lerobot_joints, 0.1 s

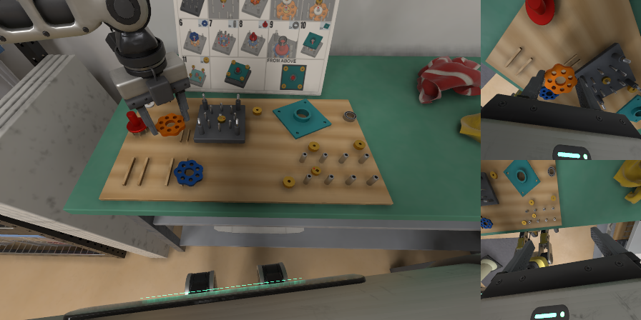R joints -3 120 35 105 -51 108 -148, 313 -344 333, 0 0 -100, 0 -100 0, 110. L joints 99 33 -98 103 97 -86 98, 426 109 91, -1 0 -100, 48 -88 -1, 61. Torso joints 380. Base. Head -6 56. Camera 111 -7 390, 56 -6 -83, -11 -99 0
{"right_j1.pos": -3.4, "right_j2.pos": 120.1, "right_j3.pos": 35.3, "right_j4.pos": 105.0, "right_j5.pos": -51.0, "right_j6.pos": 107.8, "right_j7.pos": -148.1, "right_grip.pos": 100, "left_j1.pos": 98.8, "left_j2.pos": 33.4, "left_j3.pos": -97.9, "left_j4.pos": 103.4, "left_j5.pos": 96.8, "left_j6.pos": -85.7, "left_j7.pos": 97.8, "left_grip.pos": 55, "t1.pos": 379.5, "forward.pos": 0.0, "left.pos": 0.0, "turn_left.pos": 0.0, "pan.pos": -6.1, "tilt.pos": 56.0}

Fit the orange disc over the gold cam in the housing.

{"right_j1.pos": -3.4, "right_j2.pos": 120.1, "right_j3.pos": 35.3, "right_j4.pos": 105.0, "right_j5.pos": -50.9, "right_j6.pos": 107.8, "right_j7.pos": -148.1, "right_grip.pos": 100, "left_j1.pos": 99.5, "left_j2.pos": 24.8, "left_j3.pos": -96.5, "left_j4.pos": 94.4, "left_j5.pos": 98.5, "left_j6.pos": -87.1, "left_j7.pos": 109.5, "left_grip.pos": 46, "t1.pos": 379.5, "forward.pos": -0.3, "left.pos": 0.0, "turn_left.pos": 0.0, "pan.pos": -6.1, "tilt.pos": 56.0}
